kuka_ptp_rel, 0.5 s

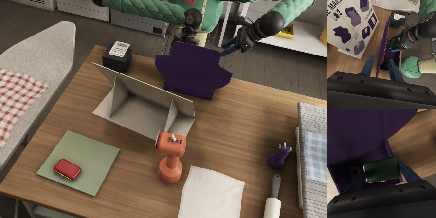R joints 103 31 -88 103 -97 95 87, 802 -48 124, 32 -10 -94, -28 -96 1, 94. L joints 125 30 -117 68 -23 78 -68, 913 117 312, -8 -64 -77, -99 13 0, 40. Torso joints 506. Base. Camera 1940 -68 1060, -66 -2 -75, -13 99 9

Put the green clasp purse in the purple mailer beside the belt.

R: PTP_REL {A1 -0.41, A2 -3.16, A3 -0.07, A4 -2.46, A5 -0.52, A6 -0.01, A7 1.65}
R: GRIP(84.1)
L: PTP_REL {A1 0.05, A2 0.01, A3 0.00, A4 0.08, A5 -0.01, A6 -0.04, A7 0.04}
SET_base({forward -0.1, left -0.1, turn_left -0.04})
